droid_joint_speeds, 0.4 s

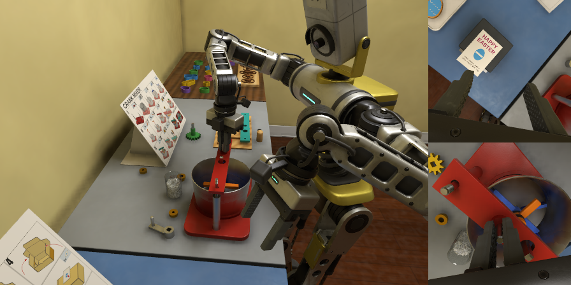R joints 111 25 -103 114 -75 78 47, 356 -49 195, 1 1 -100, -62 79 0, 10. L joints 87 84 -60 114 90 -95 -139, 407 389 299, 38 -1 -92, 17 -98 8, 64. Torso joints 468. Base. Camera 567 745 705, -19 -84 -52, -98 22 0

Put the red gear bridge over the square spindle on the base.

[-0.05, -0.02, -0.10, 0.02, -0.10, -0.11, 0.03, 1.00, -0.01, 0.01, 0.00, 0.01, 0.00, 0.01, 0.00, 0.41, 0.003, 0.000, 0.000, 0.000]
